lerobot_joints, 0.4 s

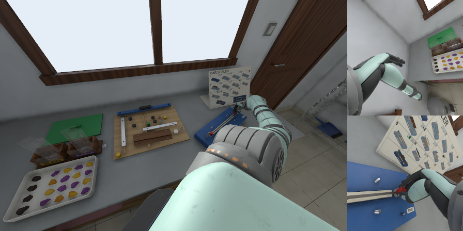R joints -30 55 47 51 85 -52 -3, 65 -835 878, -1 -1 -100, 57 -82 1, 7, tips 12 29 103, 21 48 105, 4 49 105. L joints 12 130 20 107 143 -82 55, 385 328 1345, 0 0 -100, -100 0 0, 81, tips 13 10 103, 18 -89 104, 3 -90 105. Torso joints 319. Base. Head -52 44. Camera 68 -64 1451, 41 -57 -72, -79 -62 4
{"right_j1.pos": -29.7, "right_j2.pos": 55.0, "right_j3.pos": 46.7, "right_j4.pos": 51.4, "right_j5.pos": 85.2, "right_j6.pos": -52.3, "right_j7.pos": -2.7, "right_grip.pos": 9, "right_thumb_x.pos": 11.9, "right_thumb_y.pos": 28.6, "right_thumb_z.pos": 103.4, "right_index_x.pos": 20.6, "right_index_y.pos": 48.4, "right_index_z.pos": 105.1, "right_middle_x.pos": 3.9, "right_middle_y.pos": 48.7, "right_middle_z.pos": 105.2, "left_j1.pos": 12.4, "left_j2.pos": 130.1, "left_j3.pos": 20.4, "left_j4.pos": 107.0, "left_j5.pos": 142.9, "left_j6.pos": -82.4, "left_j7.pos": 55.4, "left_grip.pos": 100, "left_thumb_x.pos": 12.7, "left_thumb_y.pos": 10.4, "left_thumb_z.pos": 103.3, "left_index_x.pos": 17.8, "left_index_y.pos": -89.1, "left_index_z.pos": 104.2, "left_middle_x.pos": 3.4, "left_middle_y.pos": -89.6, "left_middle_z.pos": 105.2, "t1.pos": 319.4, "forward.pos": 0.0, "left.pos": 0.0, "turn_left.pos": 0.0, "pan.pos": -51.9, "tilt.pos": 44.0}

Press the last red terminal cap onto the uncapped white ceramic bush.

{"right_j1.pos": -26.6, "right_j2.pos": 54.8, "right_j3.pos": 45.9, "right_j4.pos": 47.0, "right_j5.pos": 85.4, "right_j6.pos": -51.0, "right_j7.pos": -6.7, "right_grip.pos": 0, "right_thumb_x.pos": 17.8, "right_thumb_y.pos": 66.1, "right_thumb_z.pos": 80.3, "right_index_x.pos": 15.7, "right_index_y.pos": 27.3, "right_index_z.pos": 94.9, "right_middle_x.pos": 3.7, "right_middle_y.pos": 28.5, "right_middle_z.pos": 92.1, "left_j1.pos": 11.9, "left_j2.pos": 130.8, "left_j3.pos": 20.8, "left_j4.pos": 106.9, "left_j5.pos": 143.2, "left_j6.pos": -82.0, "left_j7.pos": 55.4, "left_grip.pos": 100, "left_thumb_x.pos": 12.7, "left_thumb_y.pos": 10.4, "left_thumb_z.pos": 103.3, "left_index_x.pos": 17.8, "left_index_y.pos": -89.1, "left_index_z.pos": 104.2, "left_middle_x.pos": 3.4, "left_middle_y.pos": -89.6, "left_middle_z.pos": 105.2, "t1.pos": 319.1, "forward.pos": 0.0, "left.pos": 0.1, "turn_left.pos": 0.0, "pan.pos": -51.9, "tilt.pos": 44.0}
